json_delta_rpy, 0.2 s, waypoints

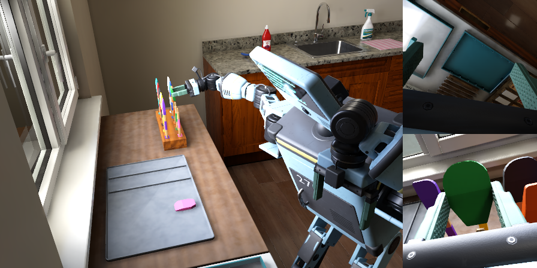R 151 -902 259, 93 -35 -14, -35 -94 0, 52. L 353 238 385, 0 0 -100, 0 100 0, 110. Base. Camera 908 603 903, -45 -76 -47, -84 54 -6

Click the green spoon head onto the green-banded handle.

{"right": {"position": {"x": -9.5, "y": 3.7, "z": -6.0}, "rotation": {"roll": -3.6, "pitch": -9.0, "yaw": 0.7}, "grip": 0.35}, "left": {"position": {"x": 0.6, "y": -0.9, "z": -0.3}}, "base": {"forward": -0.1, "left": -0.4, "turn_left": 0.0}}
